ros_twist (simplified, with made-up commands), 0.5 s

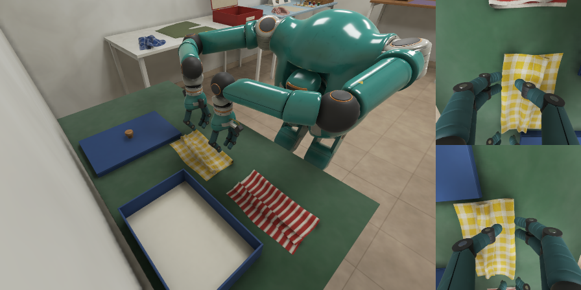R 454 -240 859, 0 1 -100, -100 6 0, 20, tips 0 -19 145, 12 18 147, -12 18 147. L 466 -76 860, 0 0 -100, 100 -7 0, 21, tips 0 20 145, 12 -18 146, -12 -19 146. Base. Camera 860 352 1375, -49 -57 -66, -75 67 -2

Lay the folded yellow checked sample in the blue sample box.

right_twist: {linear: {x: 0.007, y: 0.002, z: -0.078}, angular: {x: 0.00, y: 0.00, z: -0.03}}
right_gripper: {position: 0.036}
right_thumb: {thumb_x: 0.000, thumb_y: -0.008, thumb_z: 0.000}
right_index: {index_x: 0.000, index_y: 0.008, index_z: 0.000}
right_middle: {middle_x: 0.000, middle_y: 0.008, middle_z: 0.000}
left_twist: {linear: {x: 0.011, y: 0.000, z: -0.077}, angular: {x: -0.01, y: -0.02, z: -0.03}}
left_gripper: {position: 0.037}
left_thumb: {thumb_x: 0.000, thumb_y: 0.008, thumb_z: 0.000}
left_index: {index_x: 0.000, index_y: -0.008, index_z: 0.000}
left_middle: {middle_x: 0.000, middle_y: -0.008, middle_z: 0.000}
cmd_vel: {linear: {x: 0.000, y: 0.000}, angular: {z: 0.000}}
